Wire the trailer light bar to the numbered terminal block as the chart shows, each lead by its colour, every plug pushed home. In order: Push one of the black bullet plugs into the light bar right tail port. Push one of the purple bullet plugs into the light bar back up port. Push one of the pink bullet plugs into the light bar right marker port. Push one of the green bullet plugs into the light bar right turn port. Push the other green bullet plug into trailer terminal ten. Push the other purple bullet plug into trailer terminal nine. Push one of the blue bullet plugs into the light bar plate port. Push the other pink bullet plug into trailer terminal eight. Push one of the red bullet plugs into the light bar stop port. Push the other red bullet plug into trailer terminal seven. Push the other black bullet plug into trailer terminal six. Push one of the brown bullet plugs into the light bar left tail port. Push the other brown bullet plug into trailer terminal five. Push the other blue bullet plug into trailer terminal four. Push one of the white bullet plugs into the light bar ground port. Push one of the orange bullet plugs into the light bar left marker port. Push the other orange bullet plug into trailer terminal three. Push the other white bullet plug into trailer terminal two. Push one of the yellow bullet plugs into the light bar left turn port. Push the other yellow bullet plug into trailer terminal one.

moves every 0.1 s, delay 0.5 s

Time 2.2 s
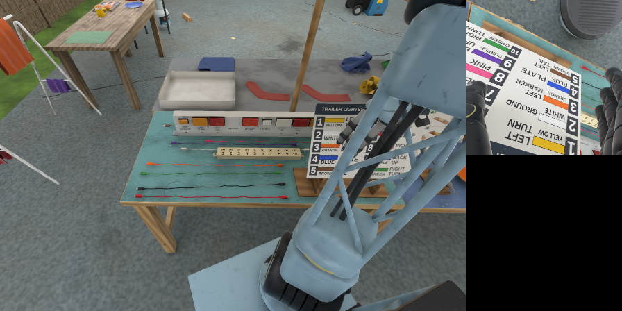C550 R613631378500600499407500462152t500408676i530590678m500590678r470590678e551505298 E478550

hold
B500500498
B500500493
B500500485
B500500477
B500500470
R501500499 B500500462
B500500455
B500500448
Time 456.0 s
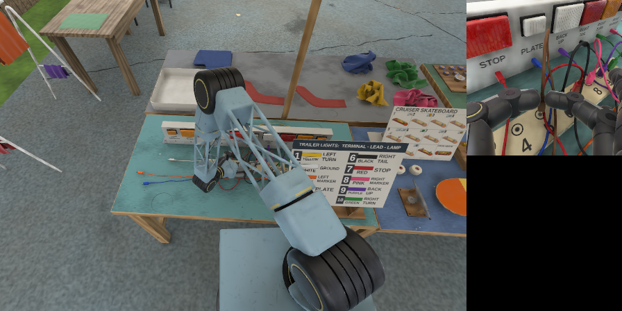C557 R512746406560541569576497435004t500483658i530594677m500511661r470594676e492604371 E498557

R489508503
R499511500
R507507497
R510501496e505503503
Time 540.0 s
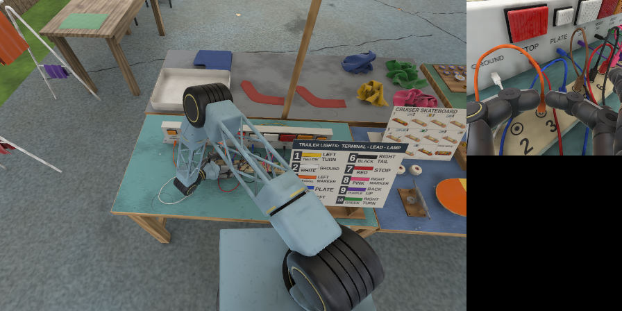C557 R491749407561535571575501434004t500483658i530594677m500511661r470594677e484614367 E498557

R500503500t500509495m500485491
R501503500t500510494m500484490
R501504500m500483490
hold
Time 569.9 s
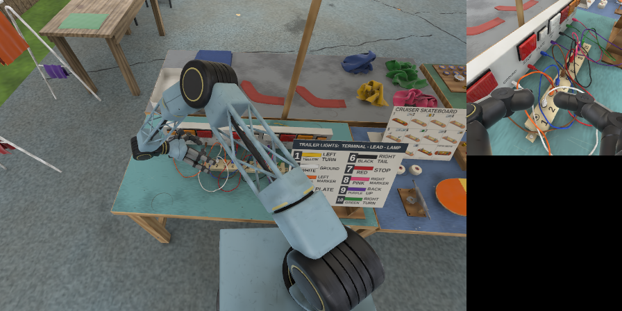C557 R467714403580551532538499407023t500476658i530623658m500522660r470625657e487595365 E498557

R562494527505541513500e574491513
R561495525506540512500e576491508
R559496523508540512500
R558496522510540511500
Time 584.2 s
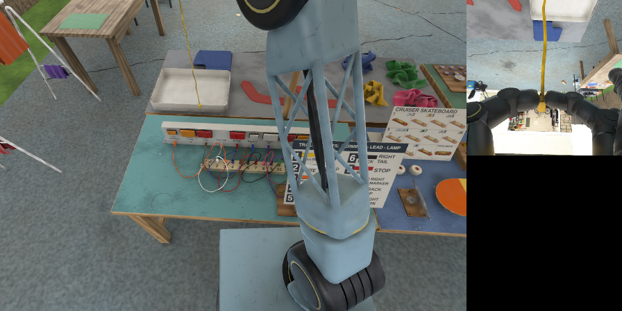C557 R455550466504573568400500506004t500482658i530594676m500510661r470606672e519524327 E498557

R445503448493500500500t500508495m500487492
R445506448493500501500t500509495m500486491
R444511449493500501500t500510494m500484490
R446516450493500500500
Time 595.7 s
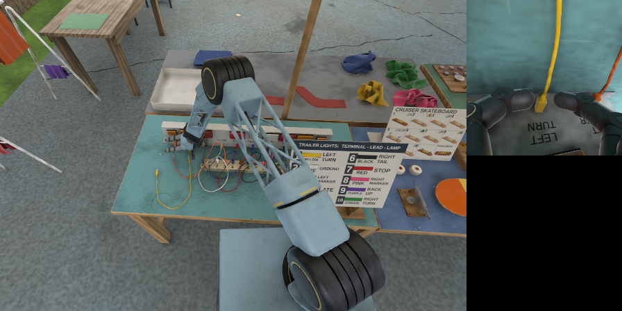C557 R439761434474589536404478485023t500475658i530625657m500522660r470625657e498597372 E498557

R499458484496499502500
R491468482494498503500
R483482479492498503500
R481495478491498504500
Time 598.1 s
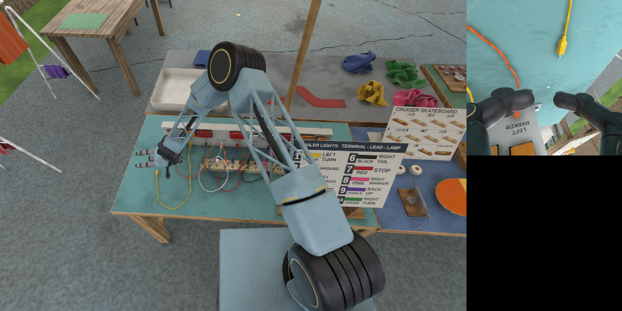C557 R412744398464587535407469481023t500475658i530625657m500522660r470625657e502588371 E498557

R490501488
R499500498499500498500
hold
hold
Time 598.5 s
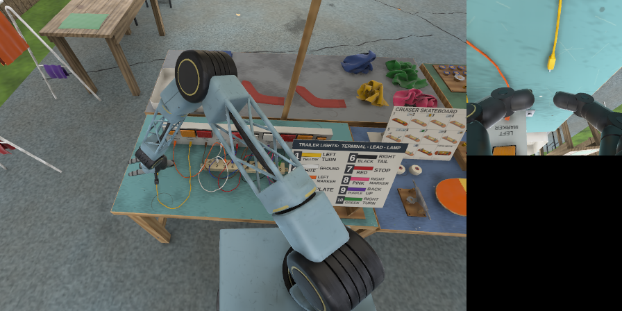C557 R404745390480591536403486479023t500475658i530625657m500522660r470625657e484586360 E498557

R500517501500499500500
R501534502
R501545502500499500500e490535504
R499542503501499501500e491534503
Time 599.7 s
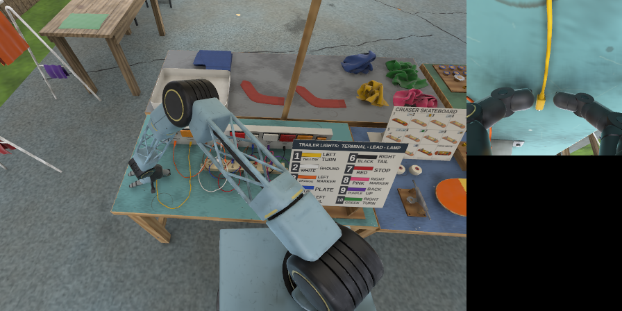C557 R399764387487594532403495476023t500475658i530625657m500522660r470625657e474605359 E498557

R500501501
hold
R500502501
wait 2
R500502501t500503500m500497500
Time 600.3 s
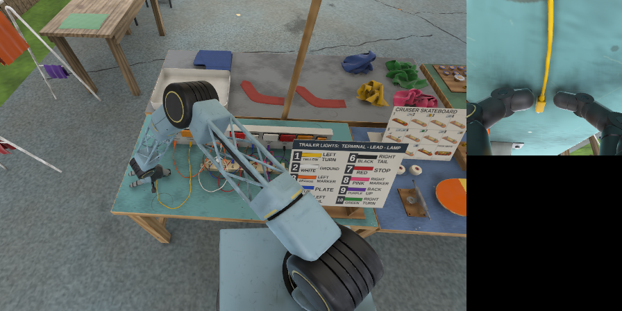C557 R399765388487594532403495476023t500475658i530625657m500522660r470625657e474606359 E498557

Rt500504500m500495500
Rm500495500
R500501500t500504501m500495500
Rm500495500
Rt500503501m500495500
Rt500503500m500495500
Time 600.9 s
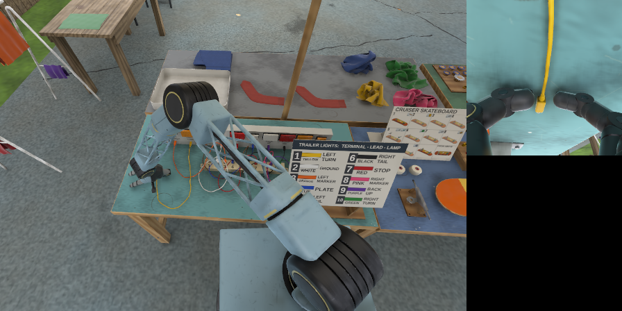C557 R399766389487594533403495476022t500476657i530625657m500521660r470625657e474606359 E498557

Rt500504500m500495500
Rt500504500m500495500
Rt500499500m500499499
R500502500t500502498i500498501m500494496r500497502
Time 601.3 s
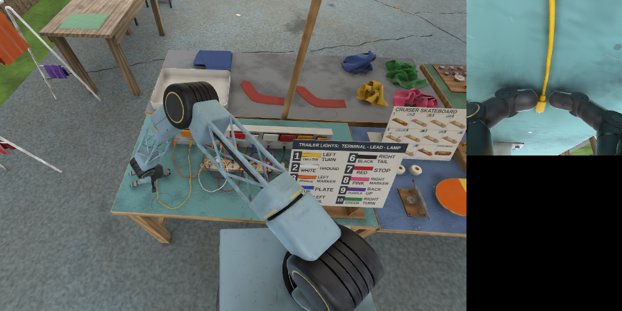C557 R399766389487594533403495476011t500480658i530625657m500515660r470625657e474606359 E498557

Rt500506496i500495505m500488492r500493506
R500502500t500509495i500493506m500485490r500493506
R500502501i500492506m500485491r500492506
R500503501i500492506m500484491r500492506
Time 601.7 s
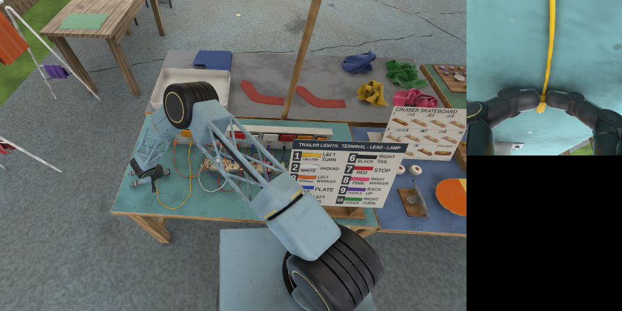C557 R399766389487594533403495476005t500483658i530625657m500511661r470625657e474606359 E498557

Ri500492506r500492506
Ri500492506r500492505
R501503500500500499500m500484490r500492505
Rr500492505
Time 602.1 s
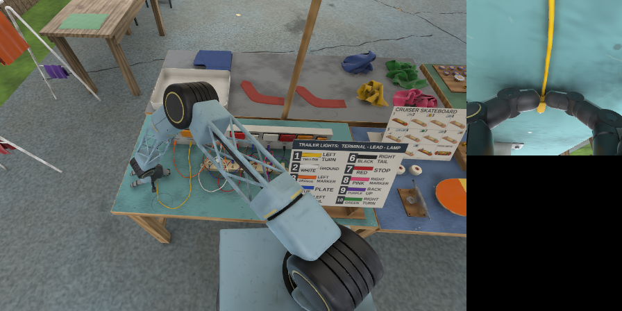C557 R399766389487594533403495476004t500483657i530622659m500511660r470619661e474606359 E498557

Ri500492506r500492505
hold
hold
R501487500
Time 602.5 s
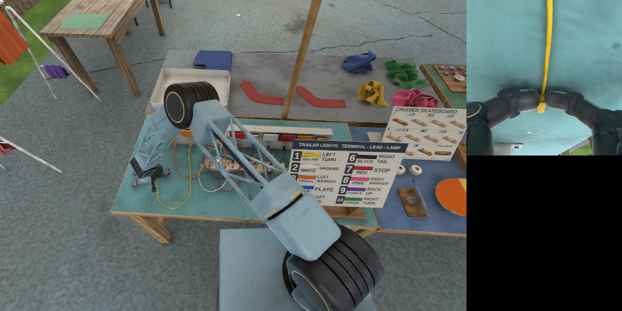C557 R398766389486594532403494476004t500483657i530620661m500510661r470610668e474606359 E498557

R502471499500499498500
R504450497499497497500i500492505
R508438494497495496500i500492505e526453505
R510428493496492496500i500492505e535450508
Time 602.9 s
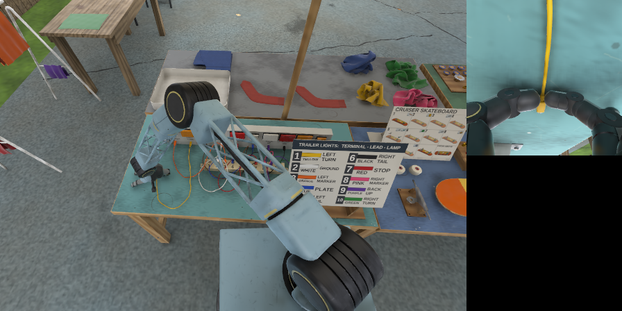C557 R398766389486594532403493476004t500483657i530619662m500510661r470601674e475606360 E498557

R513427492494490494500i500492505e541452509
R517429491492487493500i500492505e546459511
R520434491490485492500i500492504e549469514
R521449493488481491500e548489520
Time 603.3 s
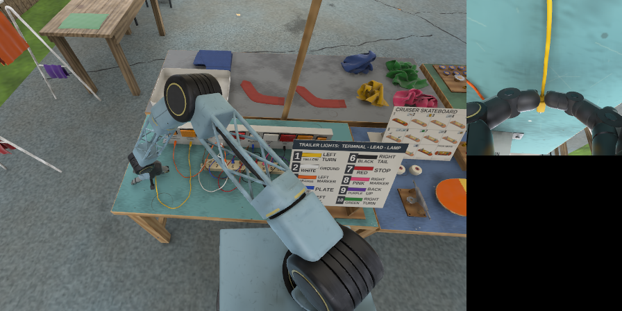C557 R399756388487594531403495474004t500483658i530611667m500510661r470599675e477598359 E498557

R519463494486479490500e542508524
R518475495485477489500i500497501
R518479496485475487500
R520481495485472485500
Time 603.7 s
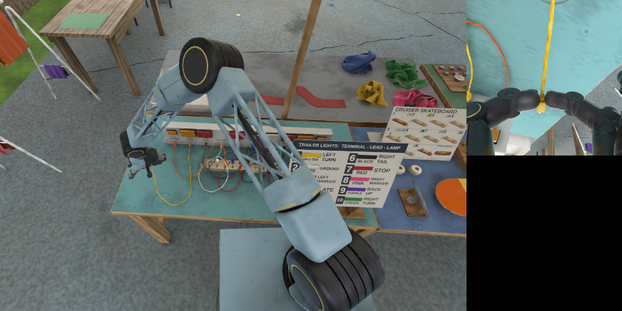C557 R404728385490597523408499462004t500483658i530602673m500510661r470599675e492578362 E498557

R522484493485471483500
R525487494487470481500e487518502
R528492495489470479500e480517498
R530497495492470478500e475515495
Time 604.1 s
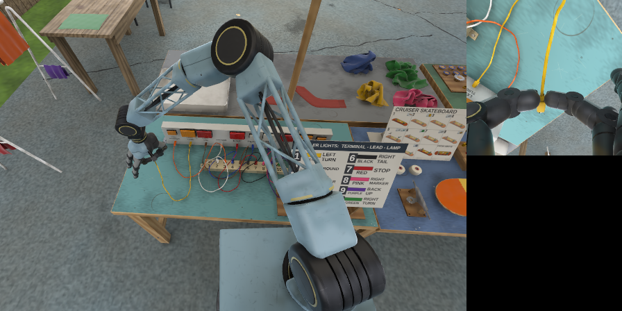C557 R412711382498600505422502437004t500483658i530596676m500510661r470599675e509577370 E498557

R532504496494470477500e472513492
R533510498497469477500e471510490
R533516501500469477500e469512489
R533520502502469477500e468512488
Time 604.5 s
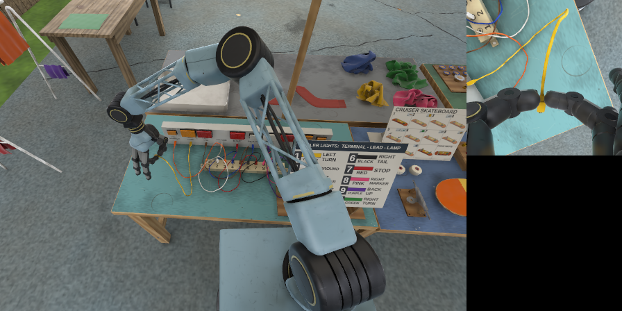C557 R421704379521597490453501412004t500483658i530594676m500510661r470599675e509583372 E498557

R532524503504469477500e468513487
R531526505507469477500e469513486
R532530509509469479500e470517487
R534535516510470480500e474520489
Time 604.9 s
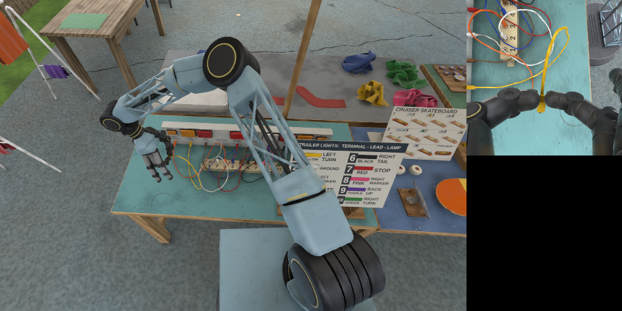C557 R435704379550586497494500400004t500483658i530594676m500510661r470599675e500587370 E498557

R536543526509474484500e481527495
R536548536507478487500e489533501
R533551542505482491500e496538506
R528549543504486493500e500538507
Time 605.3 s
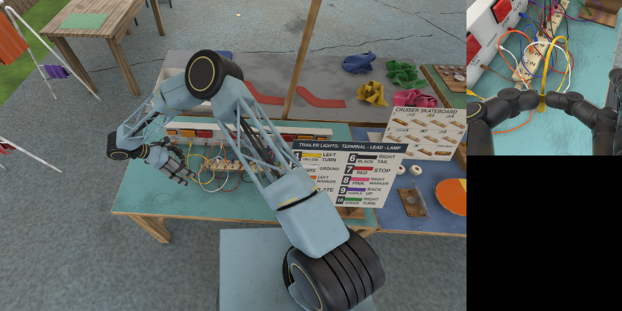C557 R448713381569567527536500407004t500483658i530594676m500510661r470599675e489592366 E498557

R520540537503491496500e503533507
R513530529502495498500
R507516516
R503507505
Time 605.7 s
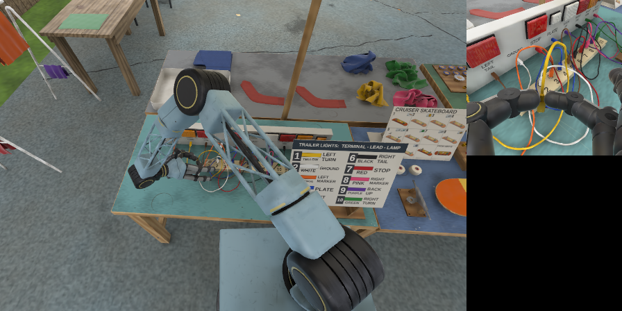C557 R462729391567547558566498425004t500483658i530594676m500510661r470599675e482602364 E498557

R500500500500499501500t500511495m500484490
R500500500t500508496m500488493r500499500
Rt500505498i500499500m500492496
Rr500499500
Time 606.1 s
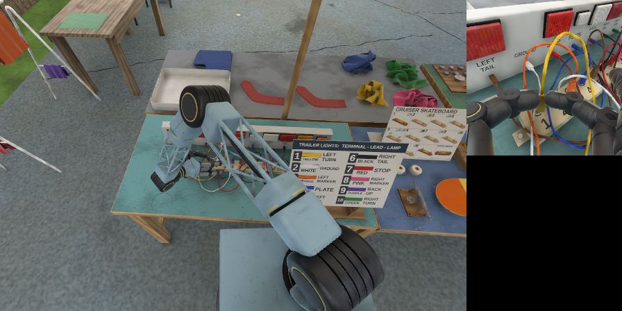C557 R470744406562539568575496434004t500483658i530594676m500510661r470599675e482615366 E498557

Rt500506497r500498501
R499501497502500500500i500501500r500497501
R498504493506500499500
R498507492506500498500
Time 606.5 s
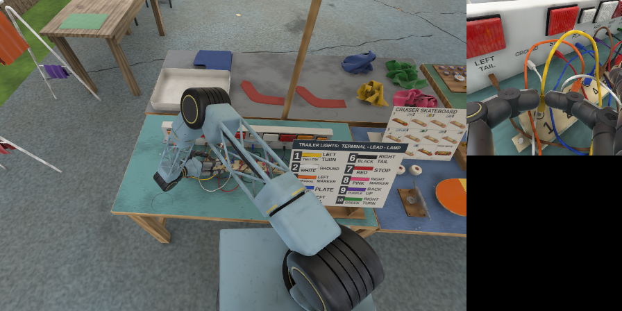C557 R470746408561539569576496435004t500483658i530594676m500510661r470599675e482616366 E498557

R499509495
R498506501501501499500
R496503505
R492501508
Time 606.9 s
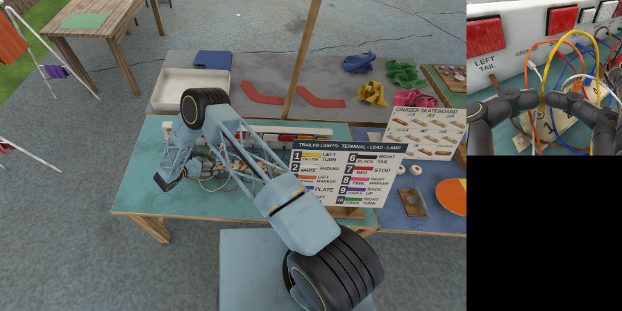C557 R470746407561538569576497435004t500483658i530594676m500510661r470596676e482617366 E498557

R491500508
R492500508
R492499508e501502502
R495497505500499501500
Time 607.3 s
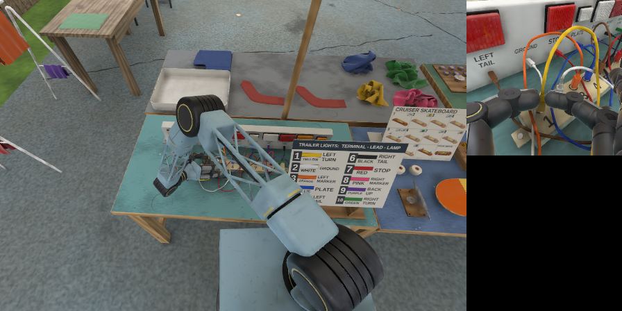C557 R469749406562534571575499434004t500483658i530594676m500510661r470595676e478622364 E498557

R501492501
R506491496
R509493495
R511496495
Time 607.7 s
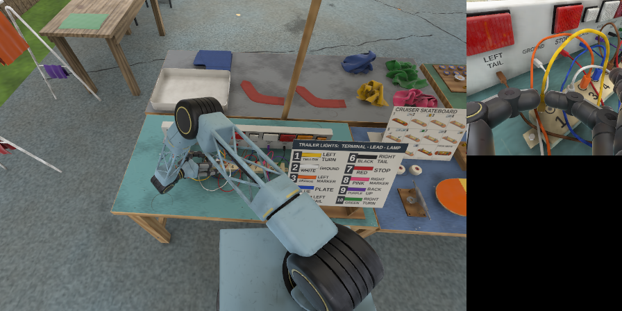C557 R466749409562534570575498434004t500483658i530594676m500510661r470595676e477623363 E498557

R512496497
R509497497
R505498498
R501500499500501499500
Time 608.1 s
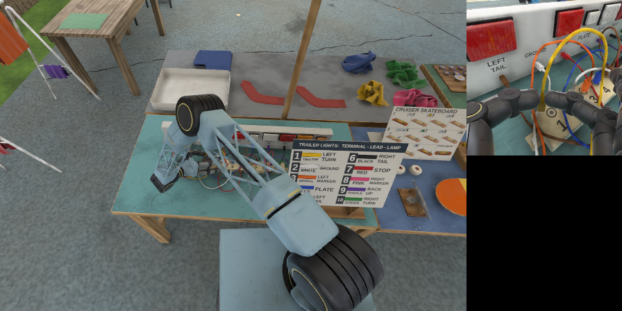C557 R466747409561534571576499435004t500483658i530594676m500510661r470595676e478621364 E498557

hold
R500500500
hold
R500501500
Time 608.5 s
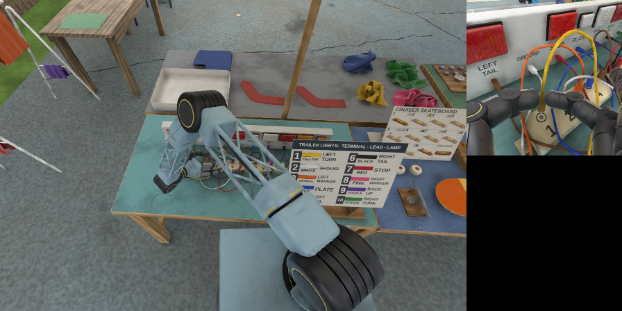C557 R470745408561534571576499435004t500483658i530594676m500510661r470595676e479618365 E498557

R500503499501500501500
R500505499
R501504499501500501500
R501503500
R500502500
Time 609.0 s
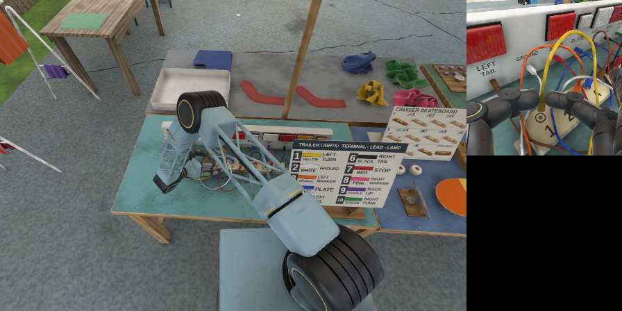C557 R470745408562534571575499434004t500483658i530594676m500510661r470595676e479618365 E498557

R500502500
R500502500
R500502500
R500503500
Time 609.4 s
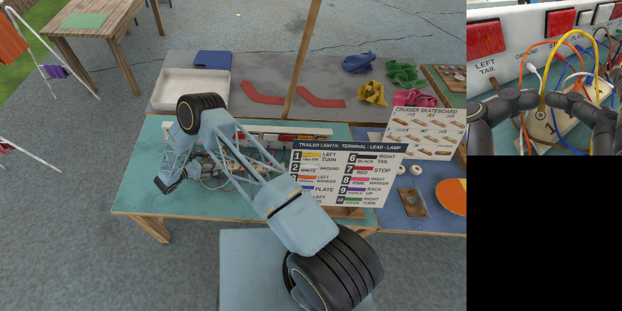C557 R470747408562534571575500434004t500483658i530594676m500510661r470595676e479620364 E498557

hold
R501502500
R501502500
R501503500
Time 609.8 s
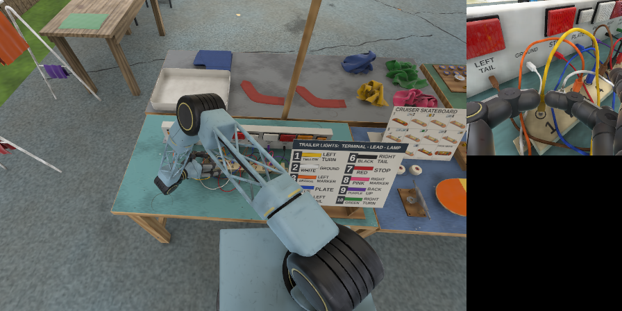C557 R470748408562534571575500434004t500483658i530594676m500510661r470595676e479621364 E498557

R500503500
R500503500
R500503500m500490495
R500503500t500507497m500489494
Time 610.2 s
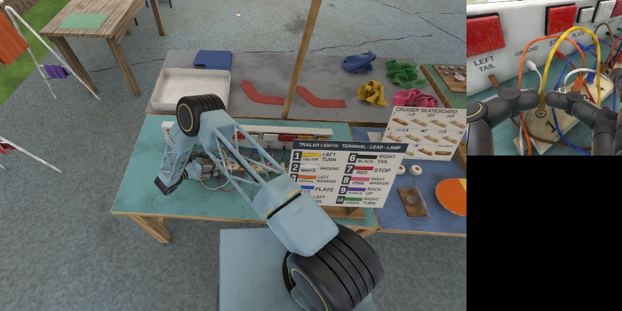C557 R470749408562534571575500434004t500483658i530594676m500510661r470595676e478621364 E498557

R500503500t500508496m500487493
R501504499t500509495m500486491
Rt500510495m500484491
R501504500t500511494m500483489
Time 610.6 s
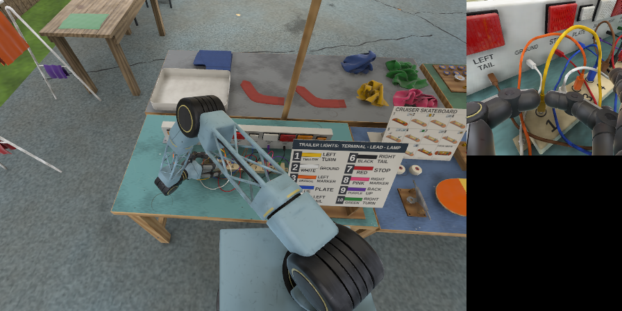C557 R470750408562534571575501434004t500483658i530594676m500510661r470595676e478622364 E498557

hold
R501504500
hold
hold
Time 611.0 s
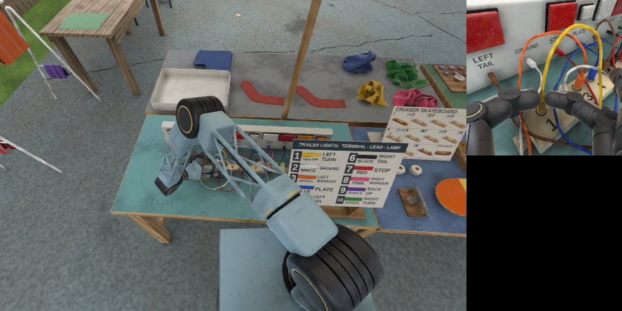C557 R470751408562534571575501434004t500483658i530594676m500510661r470595676e478623364 E498557

hold
hold
hold
R501504500
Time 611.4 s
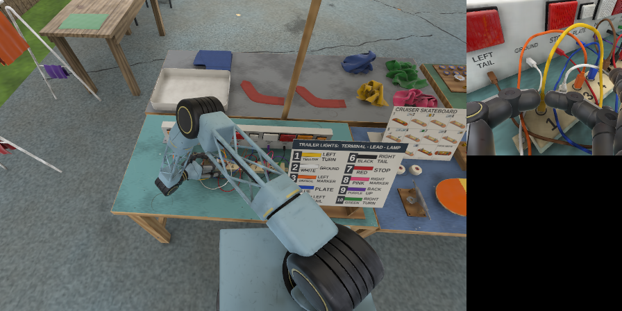C557 R470751408562534571575501434004t500483658i530594676m500510661r470595676e478623364 E498557

hold
R501505500
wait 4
R501504502
hold
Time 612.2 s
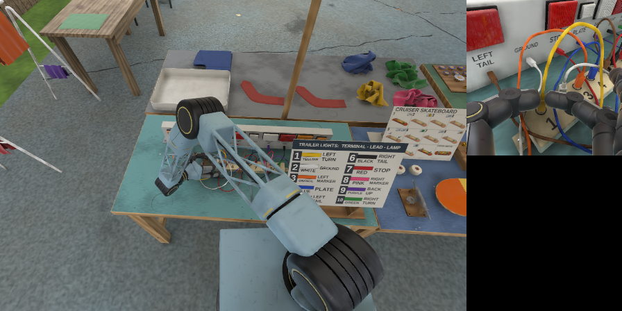C557 R470751408562533571575501434003t500483658i530594676m500510661r470595676e477624364 E498557

R501505503
hold
R503504501
R503503499
R502503497
R500504497
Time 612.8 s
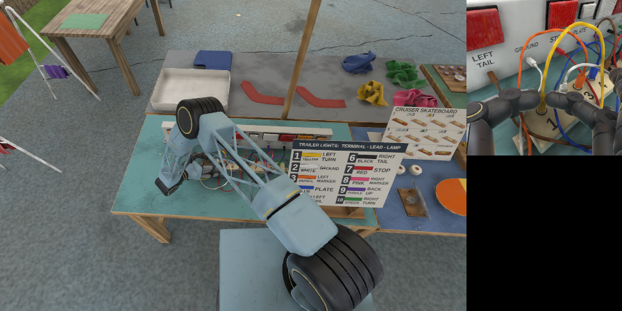C557 R470751408562534571575500434004t500483658i530594676m500511661r470595676e478624364 E498557

R498504498
R498504500
R498504502
R500504502
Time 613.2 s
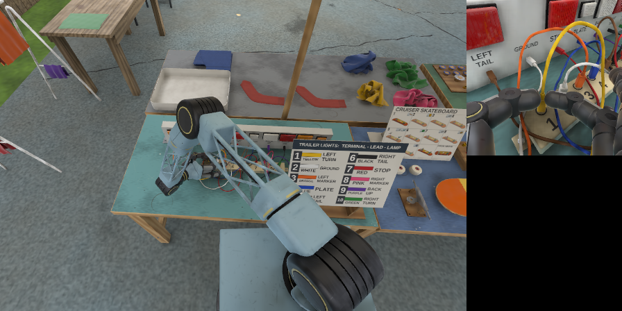C557 R471752408562534571575501434004t500483658i530594676m500510661r470595676e478624364 E498557

R502504501
hold
R502505500
hold
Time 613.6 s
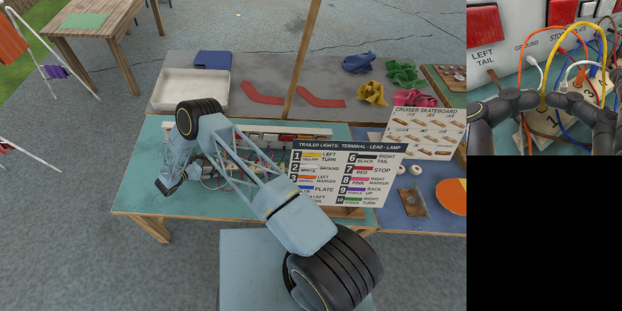C557 R470752408562533571575500434004t500483658i530594676m500511661r470595676e477624363 E498557

hold
hold
hold
R501500500t500509495i500503499m500485491r500502499
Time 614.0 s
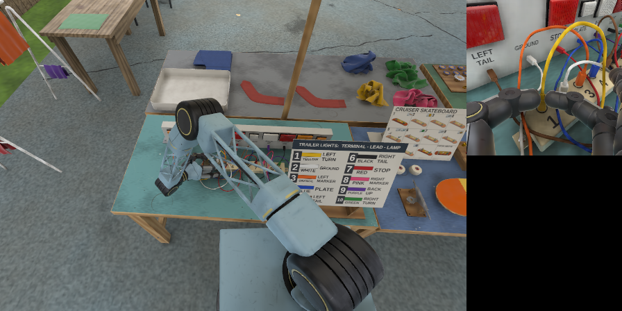C557 R470752408562534571575500434004t500483658i530594676m500511661r470595676e477625363 E498557

Rt500503497i500514493m500495495r500514493
R501500501t500495500i500521487m500507498r500521488
Rt500492500i500524484m500511499r500516490
R501500500t500491501i500518487m500513501r500515489
Rt500494500m500508501r500512491
Rt500498499i500505496m500503500
